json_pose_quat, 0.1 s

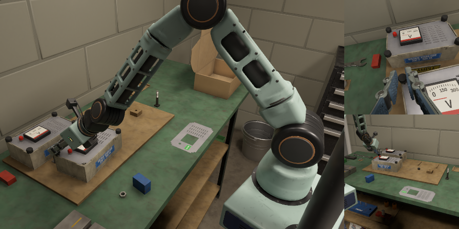R 626 304 115, 69 25 -68, 34 -94 0, 19. Base. Camera -85 584 691, 55 -64 -53, -74 -67 5
{"arm": {"position": [0.626, 0.304, 0.115], "rotation": [0.069, -0.904, -0.156, -0.393], "gripper": 0.019}, "base": [0.000, 0.000, 0.000]}

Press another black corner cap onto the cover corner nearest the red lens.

{"arm": {"position": [0.626, 0.304, 0.105], "gripper": 0.000}}
